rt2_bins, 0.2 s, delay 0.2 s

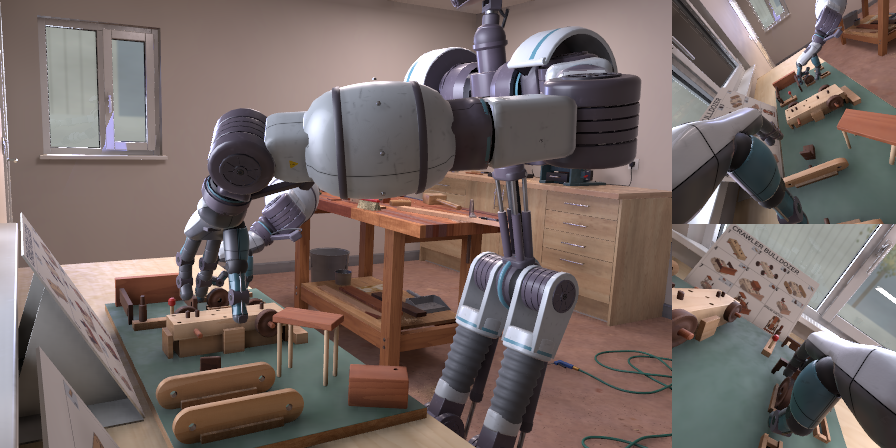R 622 -221 50, 26 2 -96, 97 -1 26, 42, tips 21 15 153, 22 100 155, 9 55 92. L 766 249 189, 0 -1 -100, -17 99 -1, 119, tips 22 14 152, 30 -130 154, 6 -130 154. Base. Camera 1010 1079 437, -46 -87 -15, -89 46 3

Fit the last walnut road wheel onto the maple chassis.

0 128 128 128 128 128 128 190 128 129 128 128 126 128 128 128 128 128 128 128 128 128 128 0 128 128 128 128 128 128 128 128 128 128 128 128
